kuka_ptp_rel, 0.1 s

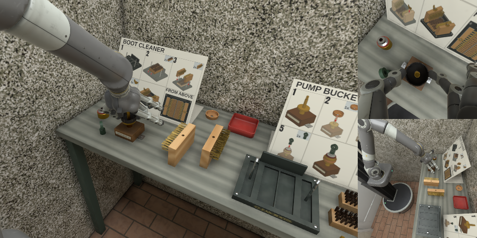R joints -53 23 -40 115 42 30 31, 620 218 91, 41 23 -88, 50 -87 0, 53, tips 0 -40 176, 30 119 162, 0 36 178, -30 120 161. Torso joints 690. Base. Camera 106 -239 586, 72 35 -60, 47 -88 6

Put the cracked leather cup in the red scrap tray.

PTP_REL {A1 -1.13, A2 -0.66, A3 -1.28, A4 -0.47, A5 -2.09, A6 1.14, A7 1.48}
GRIP(38.1)
SET_thumb({thumb_x 0.0, thumb_y 1.3, thumb_z -0.1})
SET_index({index_x 0.0, index_y -4.3, index_z 3.4})
SET_middle({middle_x 0.0, middle_y -1.3, middle_z -0.4})
SET_ring({ring_x 0.0, ring_y -2.0, ring_z 2.0})
